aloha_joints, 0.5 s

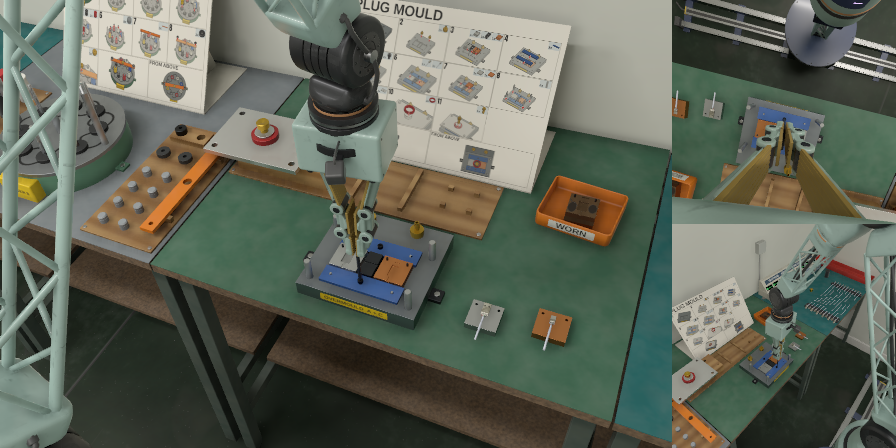R joints 13 22 130 0 28 -19, 559 -118 915, 0 0 -100, -11 99 0, 3. Torso joints 34. Base. Camera -55 -458 1672, 60 36 -72, 44 -90 -9
[0.219, 0.381, 2.277, -0.003, 0.484, -0.326, 0.02, 0.034, 0.000, 0.000, 0.000]

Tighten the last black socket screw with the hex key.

[0.215, 0.380, 2.281, 0.001, 0.484, -1.175, 0.00, 0.034, 0.000, 0.000, 0.000]
